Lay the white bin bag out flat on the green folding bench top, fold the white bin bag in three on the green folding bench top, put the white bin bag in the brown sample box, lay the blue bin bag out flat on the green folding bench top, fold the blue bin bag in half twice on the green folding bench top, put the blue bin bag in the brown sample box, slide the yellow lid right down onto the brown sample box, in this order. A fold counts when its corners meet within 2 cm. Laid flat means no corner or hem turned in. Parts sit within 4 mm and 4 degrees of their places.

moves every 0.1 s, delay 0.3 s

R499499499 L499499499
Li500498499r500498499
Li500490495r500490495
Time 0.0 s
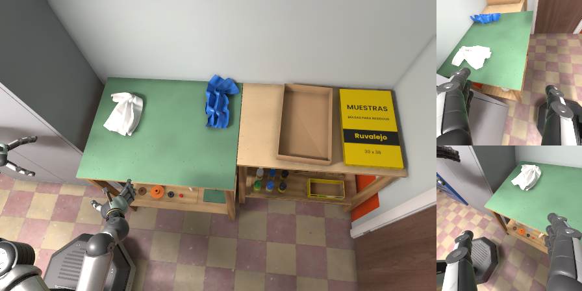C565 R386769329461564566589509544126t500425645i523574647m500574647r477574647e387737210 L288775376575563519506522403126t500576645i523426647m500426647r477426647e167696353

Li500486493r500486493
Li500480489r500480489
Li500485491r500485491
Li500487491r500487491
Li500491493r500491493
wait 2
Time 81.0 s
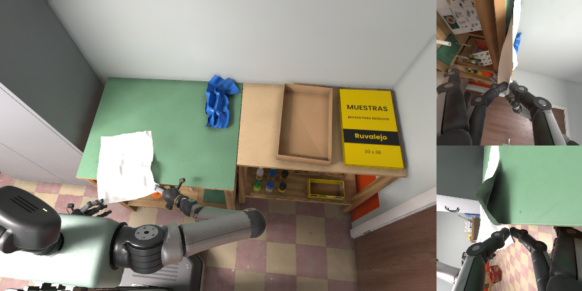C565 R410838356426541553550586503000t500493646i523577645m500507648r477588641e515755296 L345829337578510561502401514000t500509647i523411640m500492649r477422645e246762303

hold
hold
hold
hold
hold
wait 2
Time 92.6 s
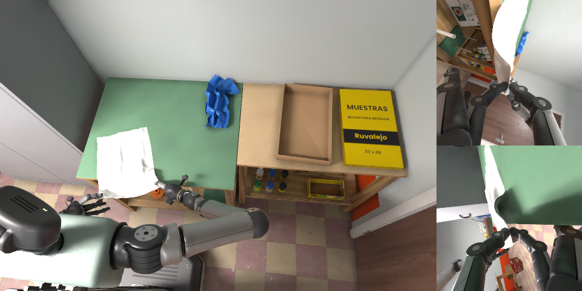C565 R411831357419538545533592480000t500493646i523577645m500507648r477588641e517751295 L345824344581519555502404529000t500509647i523411640m500492649r477422645e242752305

R504479507486504507500 L502484517488502501500
R505476510485505504500 L503480519487501501500
R506474513484506501500 L504477521485501502500
R506472516483507499500 L506475523483500502500
R506471517483507498500e504479504 L506474524483499502500
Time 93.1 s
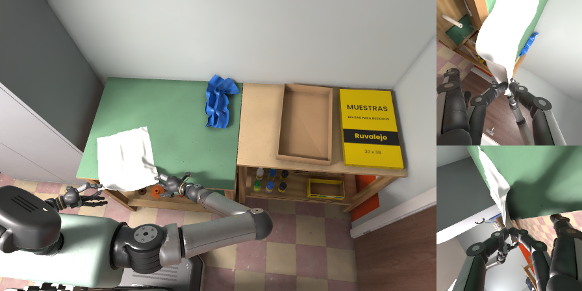C565 R413820361416536540515587454000t500493646i523577645m500507649r477588641e519745294 L346817353584529546504413549000t500509647i523411640m500491649r477422645e238740306

R507470517483507498500 L506474524484499502500
R506471517484507498500 L506474524484500502500
R506471516484507498500 L506474524483500503500
R507469516483506498500 L506472524483499503500
R507468516484506498500 L507470523484499503500t500485493
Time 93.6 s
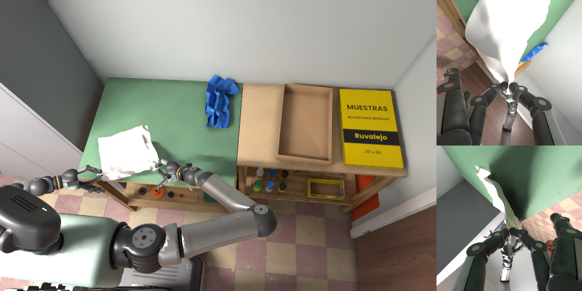C565 R417806370422551537509567427000t500493646i523577645m500507649r477588640e521735294 L349804366583544535505432573000t500508647i523411640m500491649r477422645e236730306

R507464516485506499500 L508466522485500503500
R508462514485505499500 L509463521486500504500
R509460512486504500500 L510461519486500504500e513496534
R509459512487503500500 L511459519487500504500
R509459511487503500500e493479517 L511458519488500505500
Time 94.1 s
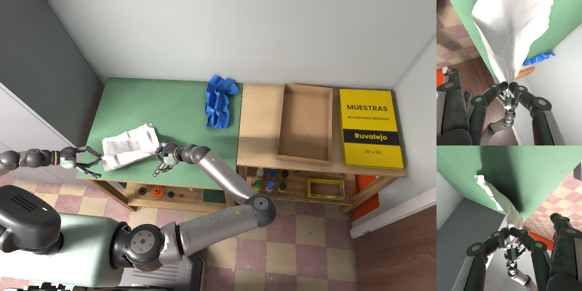C565 R421788379428563529501542409000t500493646i523577645m500507648r477588640e521728300 L353788379580557520508458590000t500508646i523411640m500491649r477422645e239729315

R508458510488503500500 L511458518488500505500
R508457508489503500500 L510457515489500504500
R508456505490503500500 L510456512491500504500
R507454502493502500500 L509455508493501503500
R507454499494502500500 L509453505494501502500
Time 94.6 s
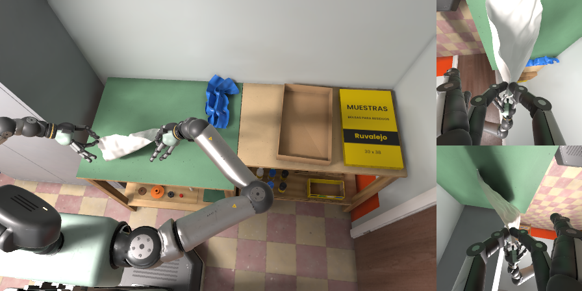C565 R426766386430569517495519402000t500493646i523577645m500507648r477588640e518717308 L358766390575566505509482598000t500508646i523411640m500491649r477422645e247726334

R505458497495502500500 L507458503495501502500
R504462497496502500500 L506462502496501502500
R503473498497501500500 L505473501497500502500e513481511
R502484499498501501500 L503484501e508484505
R501492498 L501492500
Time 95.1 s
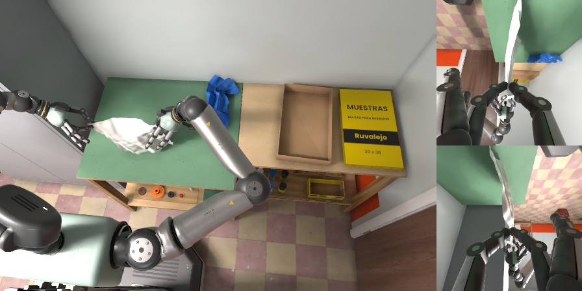C565 R430742387430571512490506401000t500493646i523577645m500507648r477588640e515708312 L362742394572570496511494599000t500508646i523411640m500491649r477422645e258716348

hold
hold
L499499499
hold
hold
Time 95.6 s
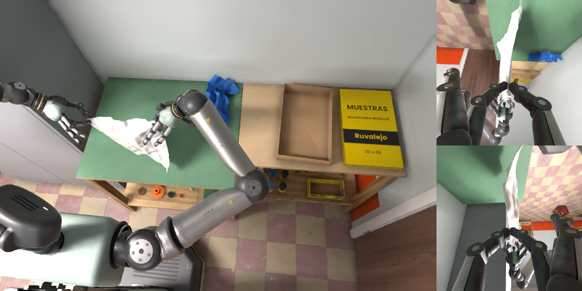C565 R431736387430571511489504401000t500493646i523577645m500507648r477588640e514705313 L364736394571571495511497599000t500508646i523411640m500491649r477422645e261710350

hold
hold
hold
hold
hold
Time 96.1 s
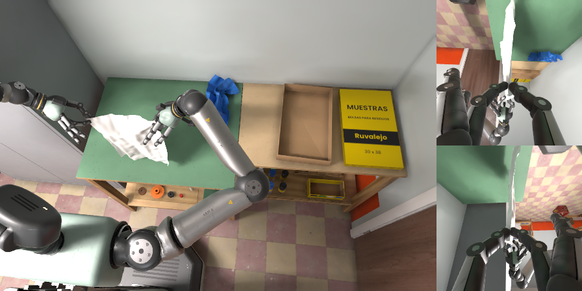C565 R431736387430571511489504401000t500493646i523577645m500507648r477588640e514705313 L363736395571571495511496599000t500508646i523411640m500491649r477422645e261710350

hold
hold
hold
hold
hold
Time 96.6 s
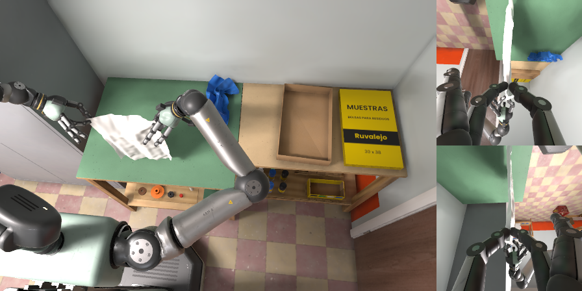C565 R431736387430571511489504401000t500493646i523577645m500507648r477588640e514705313 L363736395571571495511496599000t500508646i523411640m500491649r477422645e261710350

hold
hold
hold
hold
hold
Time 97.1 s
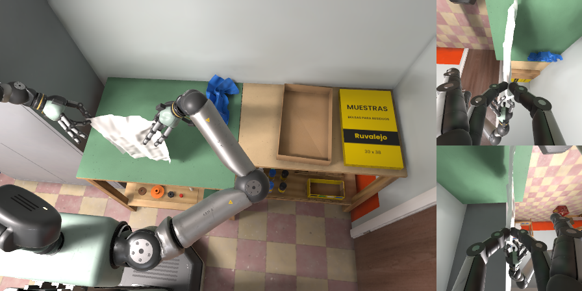C565 R431736387430571511489504401000t500493646i523577645m500507648r477588640e515705313 L363736395571571495511496599000t500508646i523411640m500491649r477422645e261710350

hold
hold
hold
hold
hold
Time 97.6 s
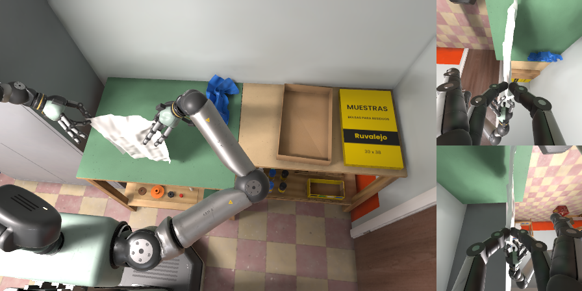C565 R431736387430571511489504401000t500493646i523577645m500507648r477588640e515705313 L363736395571571495511496599000t500508646i523411640m500491649r477422645e261710350

hold
hold
hold
hold
hold
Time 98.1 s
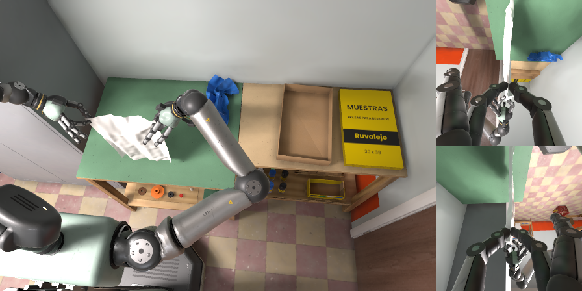C565 R431736387430571511489504401000t500493646i523577645m500507648r477588640e514705313 L363736395571571495511496599000t500508646i523411640m500491649r477422645e261710350

hold
hold
hold
hold
hold
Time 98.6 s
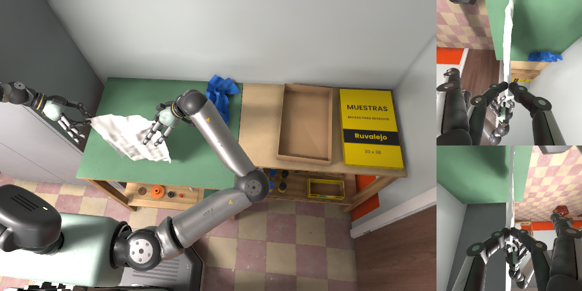C565 R431736387430571511489504401000t500493646i523577645m500507648r477588640e514705313 L363736395571571495511496599000t500508646i523411640m500491649r477422645e261710350

hold
hold
hold
hold
hold
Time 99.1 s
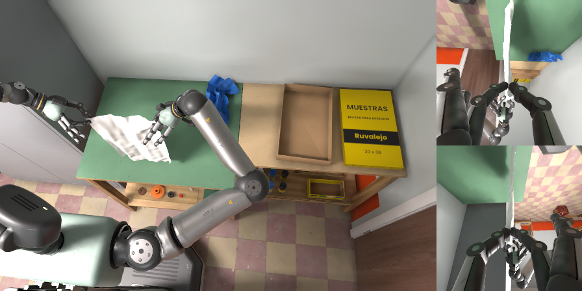C565 R431736387430571511489504401000t500493646i523577645m500507648r477588640e514705313 L363736395571571495511496599000t500508646i523411640m500491649r477422645e261710350

hold
hold
hold
hold
hold
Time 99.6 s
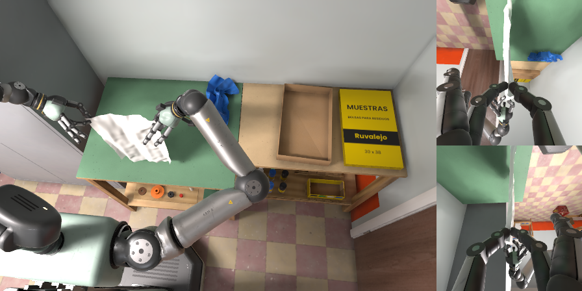C565 R431736387430571511489504401000t500493646i523577645m500507648r477588640e515705313 L363736395571571495511496599000t500508646i523411640m500491649r477422645e261710350

hold
hold
hold
hold
hold
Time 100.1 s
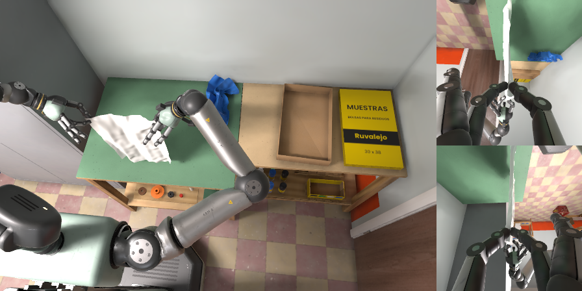C565 R431736387430571511489504401000t500493646i523577645m500507648r477588640e514705313 L363736395571571495511496599000t500508646i523411640m500491649r477422645e261710350

hold
hold
hold
hold
hold
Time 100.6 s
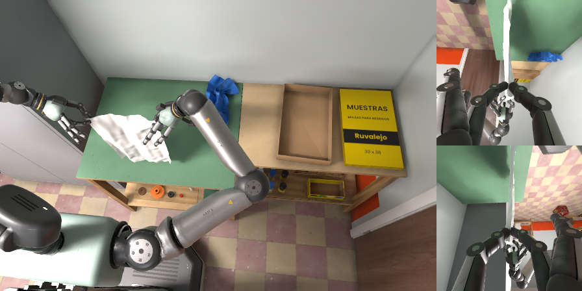C565 R431736387430571511489504401000t500493646i523577645m500507648r477588640e514705313 L363736395571571495511496599000t500508646i523411640m500491649r477422645e261710350

hold
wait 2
R499499494499500500500 L499500494499500500500
R498500488498500500500 L498500488498500500500
R497500478497500500500 L496500478497500501500
R495500469495500500500e506501487 L495500469495500501500
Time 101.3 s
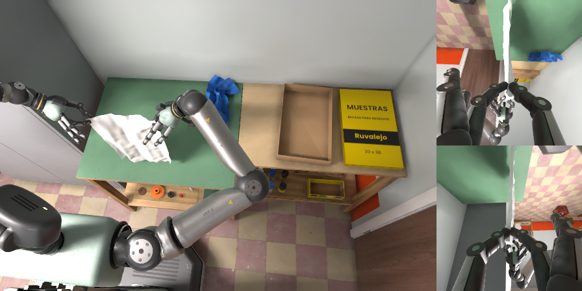C565 R431736387430571511489504401000t500493646i523577645m500507648r477588640e514705313 L363736395571571495511496599000t500508646i523411640m500491649r477422645e261710350

R495500462494500501500e508503482 L495500463494500500500
R495501459494500501500e508505480 L494500459494501500500
R495501458494499501500 L493500458494501501500
R494501459493499501500 L493501459493500501500
R494501462493500501500 L494501462493500501500
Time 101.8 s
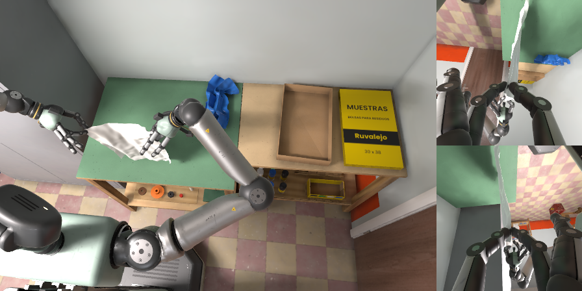C565 R429736374430571506488496401000t500493646i523577645m500507648r477588640e518706306 L362736382570571490511504599000t500508646i523411640m500491649r477422645e256712345

R495501467495500501500 L495501467494501501500
R497501476496499500500 L496500476496501500500e492500489
R499500485497499500500 L498500485498500500500e494499492
R499499493 L499500493
L500500498499501500500
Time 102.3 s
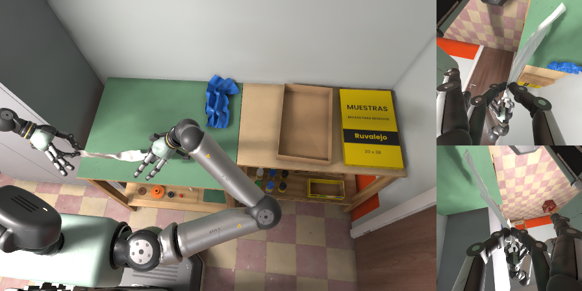C565 R427737353429570498488485402000t500493646i523577645m500507648r477588640e522710294 L359737360569570481511515598000t500508646i523411640m500491649r477422645e249715337

hold
hold
L499499498
hold
hold
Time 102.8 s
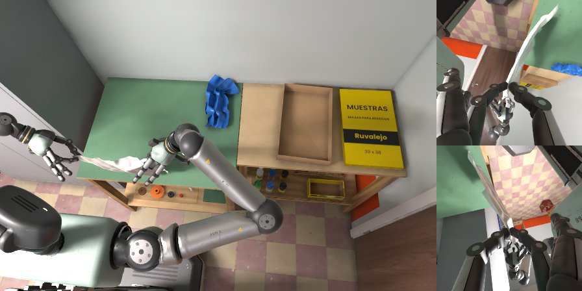C565 R426737349429570496489483402000t500493646i523577645m500507648r477588640e522710292 L358737357569570479511518598000t500508646i523411640m500491649r477422645e248714335

hold
R500500499
hold
hold
hold
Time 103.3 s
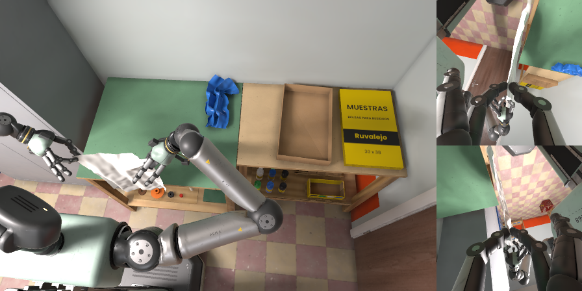C565 R426737349429570496489483402000t500493646i523577645m500507648r477588640e522710292 L358737357569570479512518598000t500508646i523411640m500491649r477422645e248714335

R499500499 L500501499
R499502499 L500502499
R500506499 L500506499
R500512499 L500511499
R500518499 L500518498
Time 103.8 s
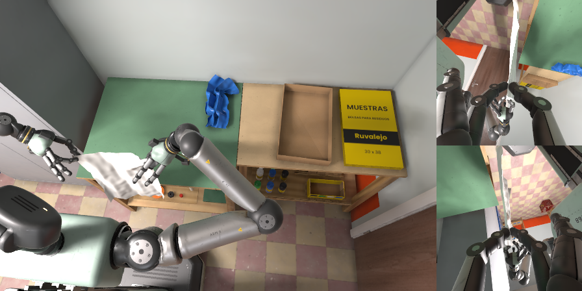C565 R426737349429570496489483402000t500493646i523577645m500507648r477588640e522710292 L358737357569570479512518598000t500508646i523411640m500491649r477422645e248714335

R500524499 L499524498
R500527499499500500500 L499527500499499500500
R500528499 L499528500
R500528499 L500528499
R500527499 L500528498
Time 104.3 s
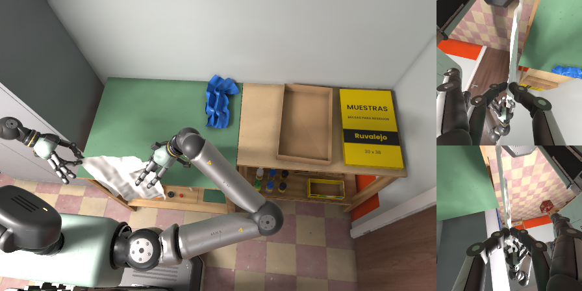C565 R426746349429570495489482402000t500493646i523577645m500507648r477588640e523713291 L358745357569570479512518598000t500508646i523411640m500491649r477422645e247717333

R500528499500501500500 L500529499500500500500
R500528499499501500500 L500528499
R500528499499500500500e500503502 L500528499499500500500
R501528499 L499528499
R501527500500500500500 L499528500
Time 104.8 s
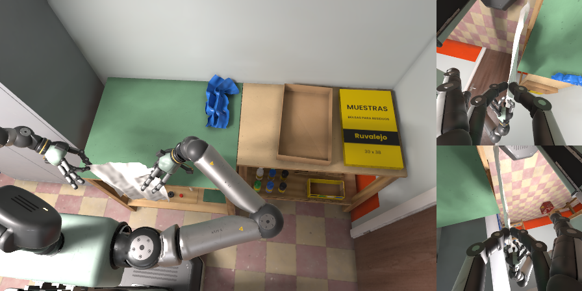C565 R426761349428570495489481402000t500493646i523577645m500507648r477588640e523717290 L358761357569569478511519598000t500508646i523411640m500491649r477422645e246723332

R500529499 L500528499
R500528499499501500500 L500528499499499501500
R500527499498502500500 L500528499498498501500e502506502
R500528500497503499500 L500528499497497501500
R500529500497503499500 L500528500497496501500
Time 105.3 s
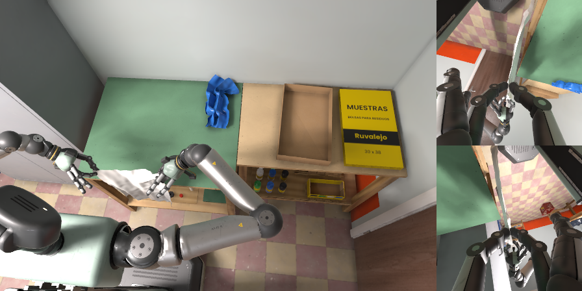C565 R427778349428569494489480403000t500493646i523577645m500507648r477588640e523720291 L358778357569569477512520597000t500508646i523411640m500491649r477422645e246728331

R500528500496504500500 L500528500496496501500
R500527500495505500500 L500528499496495502500
R501528499495506499500 L500528500495495502500
R501528499495506499500 L500528499495495502500
R501528500495505499500 L500528500495494502500
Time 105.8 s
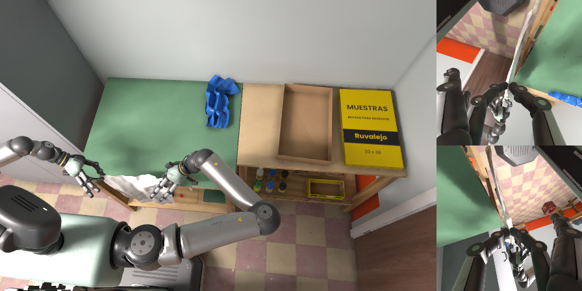C565 R427794349428569493484474405000t500493646i523577645m500507649r477588640e523725294 L359794357569569477506526596000t500508646i523411640m500491649r477422645e247733332

R500527501495505500500 L500527501495494502500
R501525503494507499500 L500525502494493502500
R501521506492509499500 L501521505493492503500
R501517508490511499500e496505511 L501517509491490503500
R502513511489512499500 L502513512489488503500
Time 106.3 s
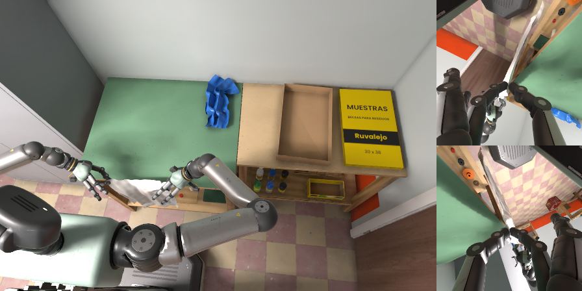C565 R427809350428569493475464410000t500493646i523577645m500507649r477588640e521730297 L359809357569569477495536593000t500508646i523411640m500491649r477422645e249739334

R502511514488513499500 L502511513489487504500
R502510514488513499500 L503511514489487505500
R502510514488513499500 L503511514488486504500
R502510515488513499500 L502510514488486504500e509504509
R502508516489513499500 L502508515490488504500
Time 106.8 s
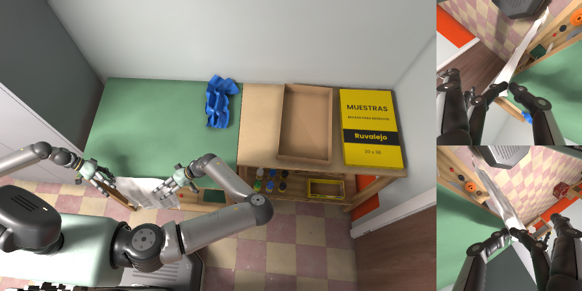C565 R428818354428569494458451424000t500493646i523577645m500507649r477588640e519734303 L360818362569569478477550584000t500508646i523411640m500491649r477422645e253744336

R502506518490512499500 L503506518491489503500
R503504520492510500500 L503505520492490502500
R503502523494509500500 L503502523494491502500
R503501524495508499500 L503501524496492502500
R503500524496508499500 L503500525496492502500
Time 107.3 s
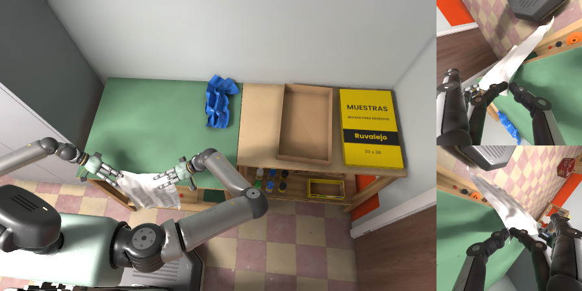C565 R429824363428570496441437449000t500493646i523577645m500507649r477588640e516737309 L361824371569570480455563563000t500508646i523411640m500491649r477422645e258747341

R503499525496508500500 L503500525496492501500
R503499525495508500500 L503499525496492501500
R503500525495507500500 L503500525495493501500
R503500526496507500500 L503500526495493502500
R503500526496508500500e489500518 L504500525496492502500
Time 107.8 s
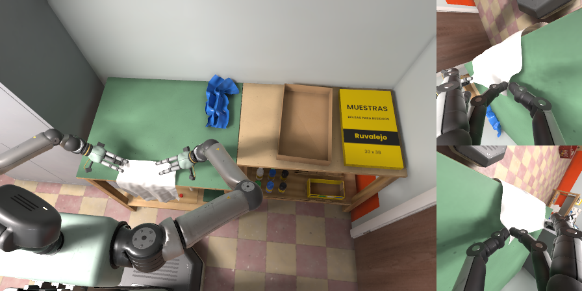C565 R431826377429570500434433467000t500493646i523577645m500507649r477588640e512740316 L363825385570570483443568547000t500508646i523411640m500491649r477422645e263749346

R503500525496508499500 L503500524496492501500
R503499524496507499500 L503500525497493501500
R503499524498506500500 L503499525498494501500
R503500524500505500500 L503500524500495501500
R503500524502503499500 L503500524503497500500
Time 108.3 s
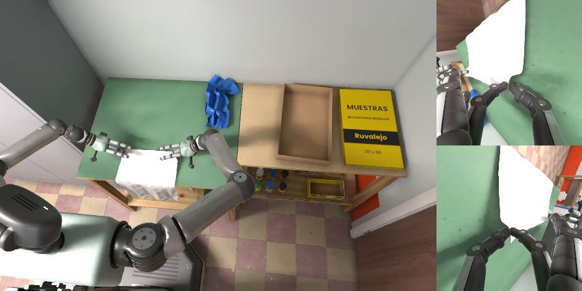C565 R432826392429570503430430483000t500493646i523577645m500507649r477588640e506740324 L364826399570570487436570532000t500508646i523411640m500491649r477422645e271751352

R503499523504501499500 L503500523505499500500
R502500523506501499500 L503500522505500500500
R502500522506501499500 L502500522506500499500
R503500522506500499500 L503499523506499499500
R503499523506500499500 L503500523506499500500
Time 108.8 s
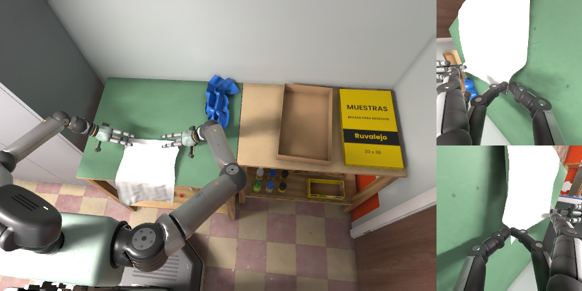C565 R434826407430571509429431489000t500493646i523577645m500507649r477588640e500741331 L366827415570571493433569527000t500508646i523411640m500491649r477422645e279750358

R502499523506500499500 L503500522506500500500
R503500523506500499500 L503499522506500499500
R503500522506500499500 L502499523506500499500
R502499521507500499500 L502500522507500499500
R502500521507501499500 L503500521507499499500
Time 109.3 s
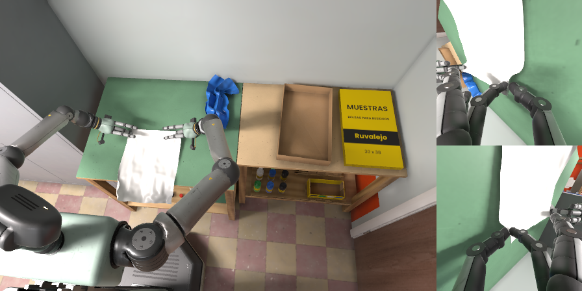C565 R436827421431570517428433482000t500493646i523577645m500507649r477588640e494742337 L368827428571570501434567534000t500508646i523411640m500491649r477422645e287750362

R503500521507501499500 L503500520507499500500
R502500520508500499500 L503500520508500500500
R502500520508500499500 L503500520508500499500
R503501520508500499500 L502501520508499499500
R502500520508501498500 L502501520508500499500
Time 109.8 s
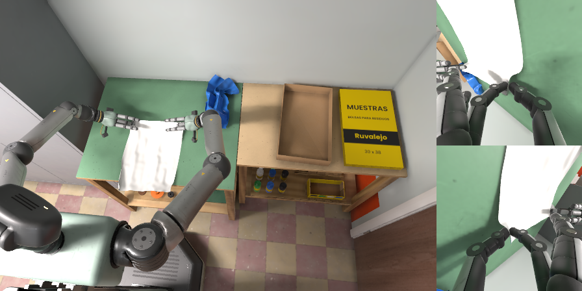C565 R437828434432569526427437474000t500493646i523577645m500507649r477588640e486743343 L369828441572569510435563542000t500508646i523411640m500491649r477422645e295749366

R502500519508501498500 L502501519508500499500
R502500518507500499500 L503500518508499499500
R502501517507500499500 L503500517507499499500e530502503
R501500513506501499500 L501499512505500499500e529501503
R501499507504501500500 L501498507504500500500e523502501
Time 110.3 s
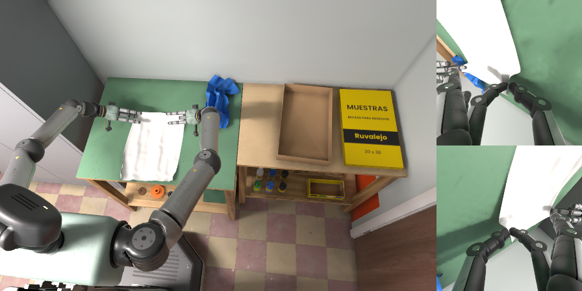C565 R438828446433565536426443465000t500493646i523577645m500507649r477588640e477746348 L370829454573565519436557551000t500508646i523411640m500491649r477422645e306749368

R500498502502500500500 L501498502e515502500
Le509502500
L499498497
R500498496
hold
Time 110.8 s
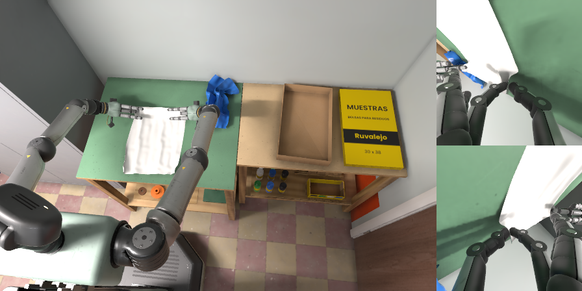C565 R439829453433563541425447460000t500493645i523577645m500507649r477588640e465749351 L371829461574563525436553556000t500508646i523411640m500491649r477422645e316750370

hold
hold
hold
hold
hold
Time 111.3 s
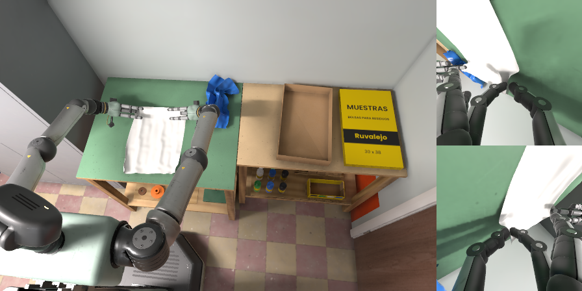C565 R439829453434563541425447460000t500493645i523577645m500507649r477588640e466749351 L371829461574563525436553555000t500508646i523411640m500491649r477422645e316750370

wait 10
Rm500479489 Lm500523488
Rt500507496i500507497m500486492r500504497 Lt500491495i500496497m500516491r500494497
Rt500497498i500517491m500500496r500508494 Lt500502498i500494495m500503496r500486492
Rt500490499i500515491m500509498r500513490 Lt500510499i500488491m500493498r500481489
Rt500488500i500513491m500510499r500513490 Lt500512499i500488491m500492498r500485490
Rt500489500i500510492m500510500 Lm500491500r500489492
Rt500495500i500510492m500505500r500504496 Lt500505500m500496500r500492494
Rm500501500r500503497
Rr500503497
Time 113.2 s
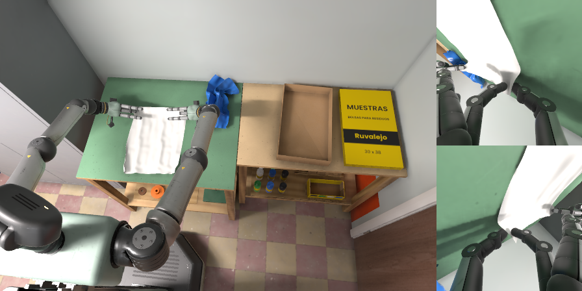C565 R439829453434563541425447460009t500486644i523593637m500513646r477598633e466749351 L371829461574563525436553555009t500514645i523401632m500487647r477405635e316750370

Ri500501499
hold
R499499497 L500499496
Rr500504496
hold
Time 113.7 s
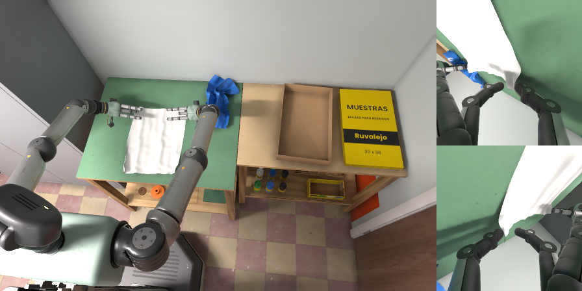C565 R439829453434563541425447460018t500481644i523603629m500517646r477600632e466749351 L371829461574563525436553555018t500519645i523397629m500483647r477397629e316750370

R499498496 L499499497
R500498496 L498499497
R502498495 L496498496
R505498495 L492497497
R508497495 L488497497
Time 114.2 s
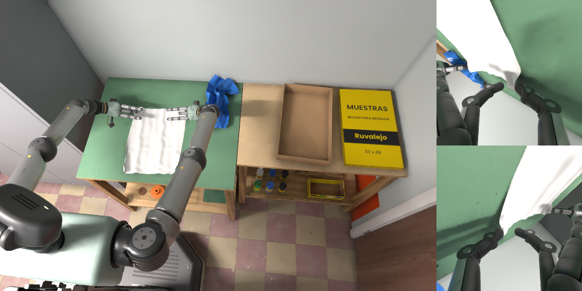C565 R439829454434563541425447460018t500481644i523603629m500517646r477600632e465750352 L371830461574563525436553555018t500519645i523397629m500483647r477397629e317750370

R509496494 L486496497501501500500
R510494493501499498500t500498500m500503500 L485494497502501501500t500502500m500498500
R508490491503497496500t500494500m500506500 L488490494503503503500t500505500m500494500
R504484489504495493500 L491486491505505505500t500506500
R499481487506492490500 L497481487508507508500
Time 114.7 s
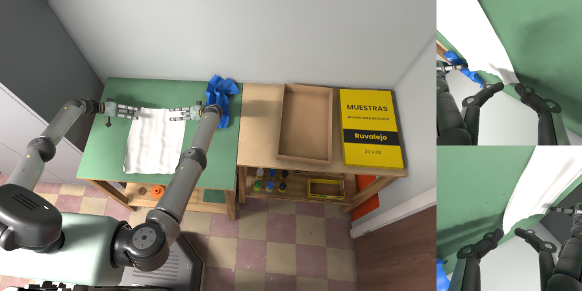C565 R443829453434563541425447460018t500481644i523603629m500517646r477600632e465750351 L367829462574563525436553556018t500519645i523397629m500483647r477397629e315750370

R496477486507490488500 L500477485510509510500
R494477485507490488500 L501476485510510510500t500501500
R494478486507490488500 L502478485510511510500
R494479485507490488500 L503478484510511510500
R494480483506489488500 L503480482509511509500
